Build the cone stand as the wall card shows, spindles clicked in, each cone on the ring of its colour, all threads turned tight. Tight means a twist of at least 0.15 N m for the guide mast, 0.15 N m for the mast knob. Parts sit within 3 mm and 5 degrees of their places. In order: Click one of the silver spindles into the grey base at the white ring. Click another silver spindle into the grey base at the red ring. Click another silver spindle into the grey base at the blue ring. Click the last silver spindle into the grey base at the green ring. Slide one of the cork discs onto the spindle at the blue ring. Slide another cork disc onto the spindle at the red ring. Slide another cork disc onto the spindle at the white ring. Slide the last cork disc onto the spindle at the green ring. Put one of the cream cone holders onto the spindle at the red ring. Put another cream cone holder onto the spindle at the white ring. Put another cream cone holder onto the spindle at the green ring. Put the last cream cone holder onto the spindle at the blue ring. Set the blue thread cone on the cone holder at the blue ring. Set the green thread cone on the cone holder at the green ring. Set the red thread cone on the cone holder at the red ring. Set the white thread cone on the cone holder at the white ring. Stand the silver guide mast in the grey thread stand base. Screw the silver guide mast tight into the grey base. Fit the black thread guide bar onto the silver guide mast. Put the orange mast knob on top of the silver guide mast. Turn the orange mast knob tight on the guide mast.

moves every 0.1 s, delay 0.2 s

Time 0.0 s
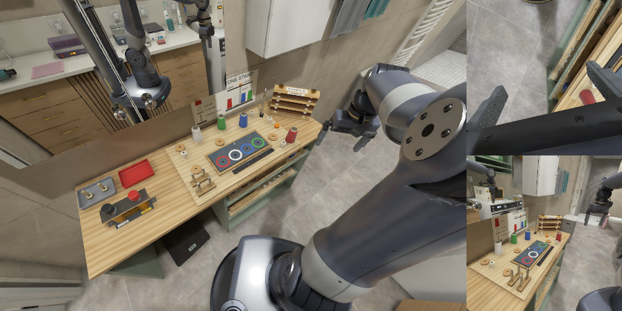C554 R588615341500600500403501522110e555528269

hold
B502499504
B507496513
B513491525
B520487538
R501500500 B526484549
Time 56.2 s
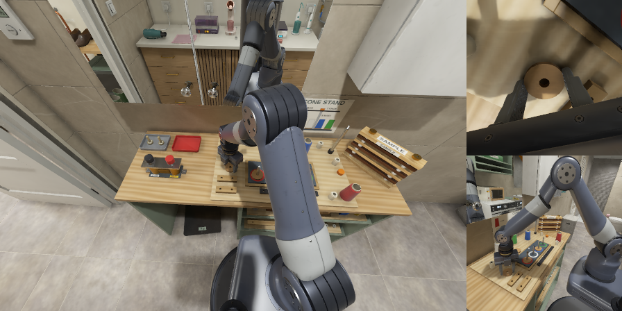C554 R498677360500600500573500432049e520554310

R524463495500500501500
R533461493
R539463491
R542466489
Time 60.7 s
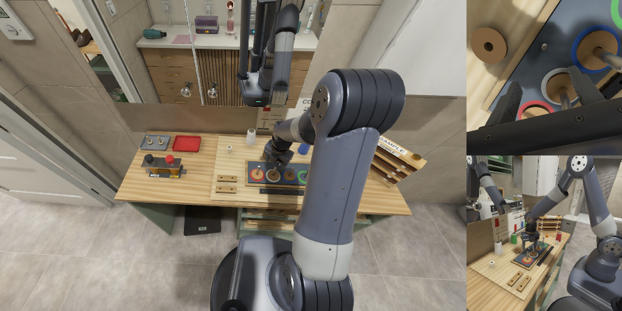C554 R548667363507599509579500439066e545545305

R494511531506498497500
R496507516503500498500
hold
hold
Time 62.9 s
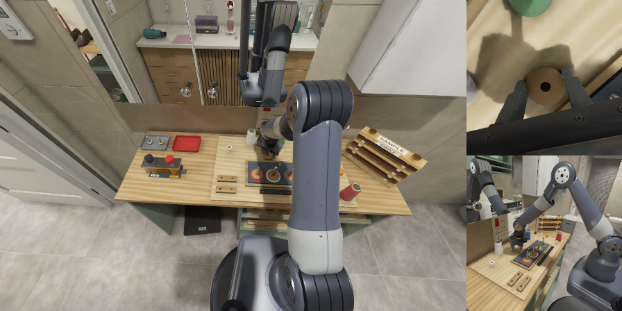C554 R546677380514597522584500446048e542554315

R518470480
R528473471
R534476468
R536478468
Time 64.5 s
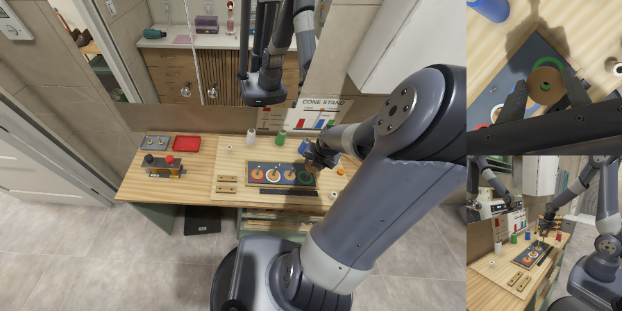C554 R584652347514597522584500446048e558533281

R501503500
R501506501
R500508500
R500508500
R500511499
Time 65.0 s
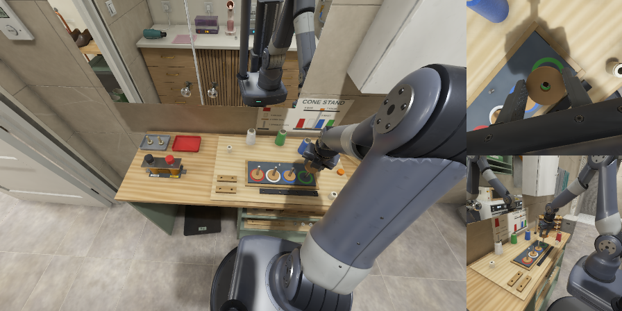C554 R584654348514597522584500446048e558533283

R500515499
R500520500
R500525500
R500528499
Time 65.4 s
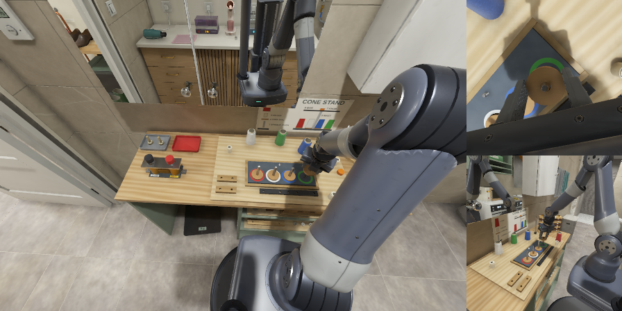C554 R584661348514597522584500446048e560536288

R500525499
R500517499
R501508499
R501503499
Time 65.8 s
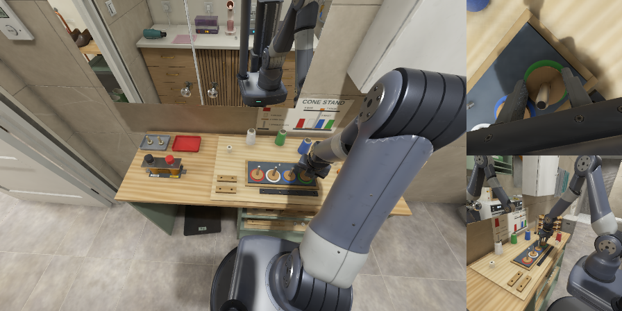C554 R584672348514597522584500446048e563541296

hold
hold
R500499500500500500514
hold
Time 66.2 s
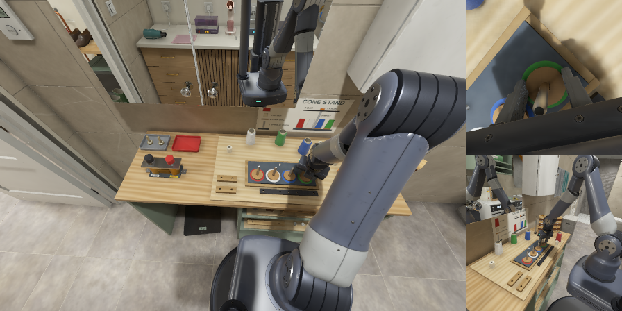C554 R584673348514597522584500446048e563542297

hold
hold
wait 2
R499490496
R498481491500502501500
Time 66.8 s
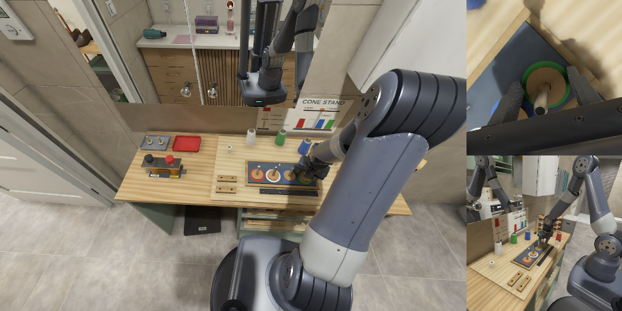C554 R584673348514597522584500446062e563542297

R499478476497509503500
R502481463493515505478
R513488459491520508500
R525495464491522510500
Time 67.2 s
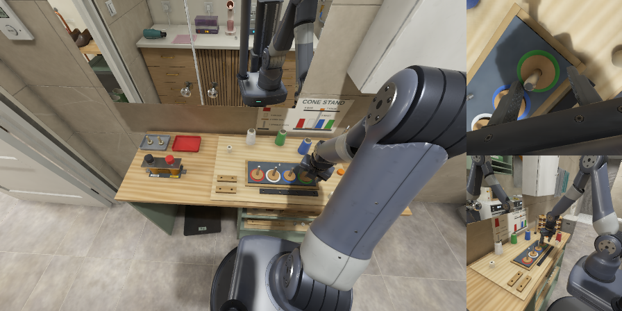C554 R584664338512598515577500436060e561536287

R536501472492523510500
R541504481493521508500
R538505486496514504500
R529504491499507501500
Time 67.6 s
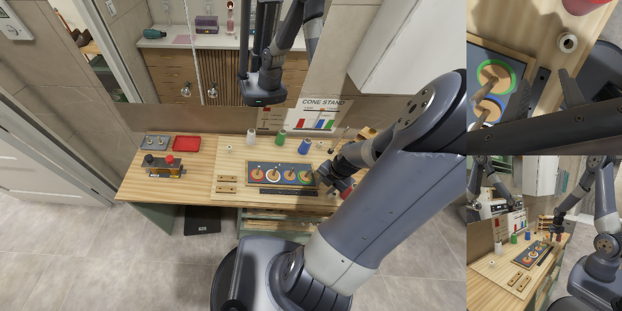C554 R598664326501600501551501414040e570537285

R516502495
hold
hold
hold
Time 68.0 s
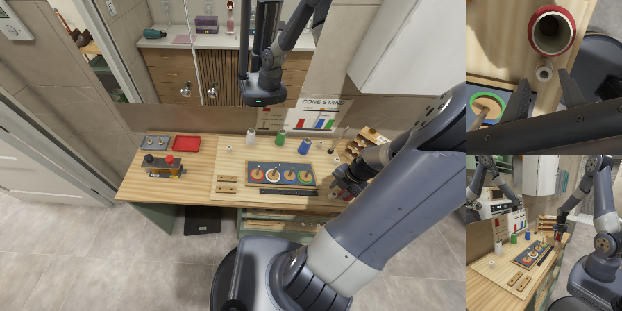C554 R606665323500600500546501411040e575538285

hold
hold
R499500500
hold
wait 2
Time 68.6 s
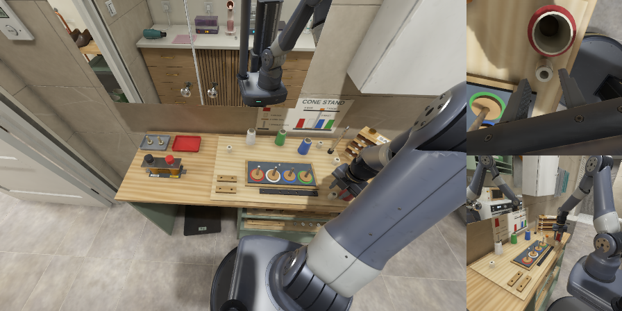C554 R606665324500600500546500411040e575538285

R500511499500501500500
R501521499
R501521500
R500516500
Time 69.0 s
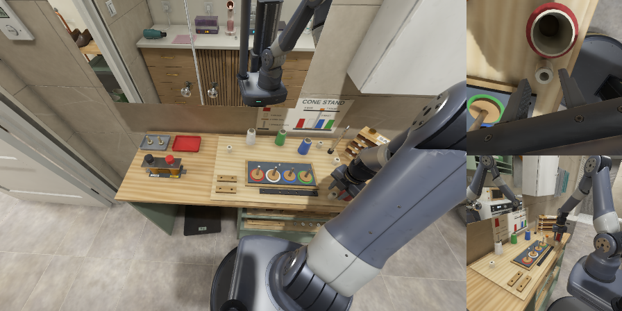C554 R606669323500600500545500411040e576539286

R500511500
R500505499
R500502499
hold
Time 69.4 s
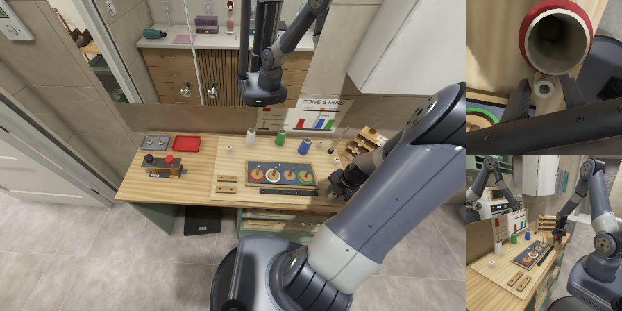C554 R606675323500600500545500411040e580543291

hold
R500499500500500500479
hold
hold
hold
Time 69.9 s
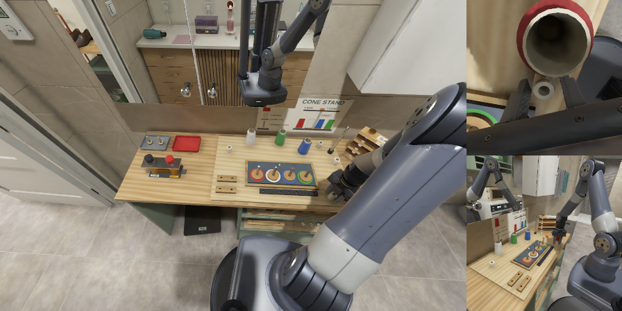C554 R606675323500600500545500411040e580544291

hold
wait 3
R494491500
R487483501
R474479504
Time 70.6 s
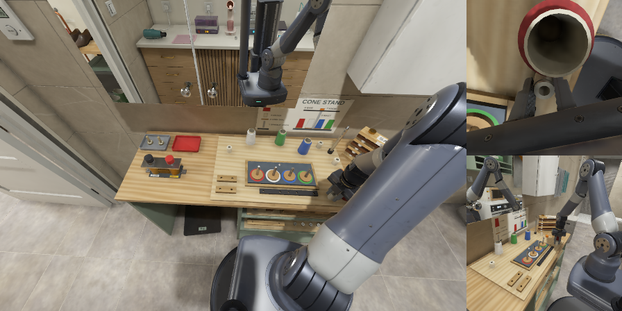C554 R606675324500600500545500411025e580544291

R462479508
R456481511
R455483512
R454485513
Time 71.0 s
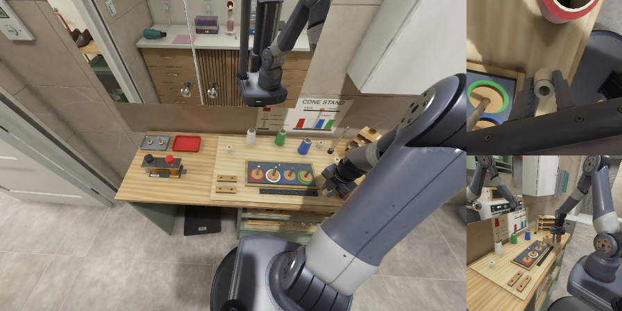C554 R593666326500600500545500411025e567536286

R454486514
R455486515
R455485514
R455483514
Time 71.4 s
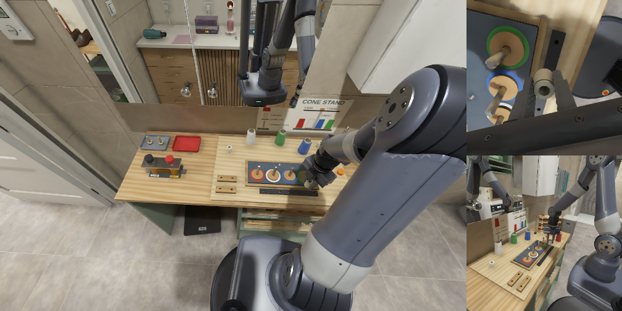C554 R576660331501600500545500411025e559534284

R456482514
R455485516
R455490517
R455495518
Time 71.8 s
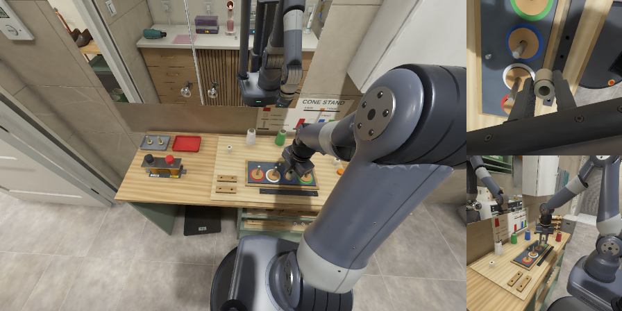C554 R554652338501600500545500411025e548532281

R457498518
R464501516
R473502512
R486501507500500501500
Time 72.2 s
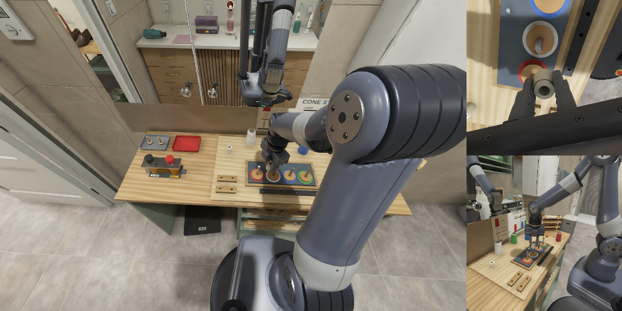C554 R536650345501600500545500411025e543533285

R496500502
hold
hold
hold
